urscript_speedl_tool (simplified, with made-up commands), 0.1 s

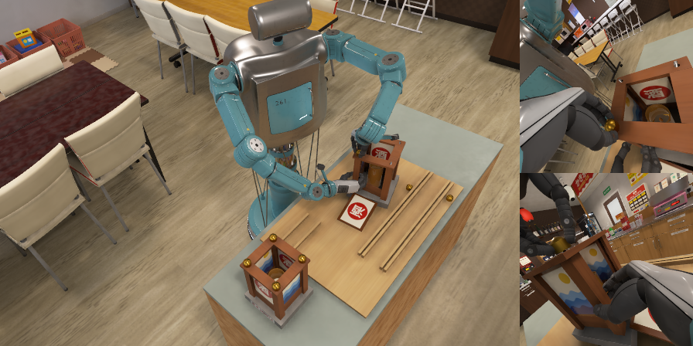R 269 1169 1056, 45 34 83, 88 1 -48, 18, tips 15 30 124, 21 62 125, 4 64 126. L 272 1045 1061, 1 100 0, 20 0 -98, 18, tips 14 -32 124, 23 -66 125, 6 -64 124. Base. Camera 2101, -7 73 68, 100 10 0

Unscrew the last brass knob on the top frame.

right: speedl(in_tool([0.000, 0.000, 0.000, 0.00, 0.00, 0.00]), a=5)
right: rq_move(246)
right: set_thumb([0.000, 0.000, 0.000])
right: set_index([0.000, 0.000, 0.000])
right: set_middle([0.000, 0.000, 0.000])
left: speedl(in_tool([0.001, -0.004, 0.000, 0.00, -0.03, -2.05]), a=5)
left: rq_move(250)
left: set_thumb([0.001, -0.012, -0.003])
left: set_index([0.000, 0.012, -0.005])
left: set_middle([0.000, 0.011, -0.003])
set_base([0.000, 0.000, 0.00])
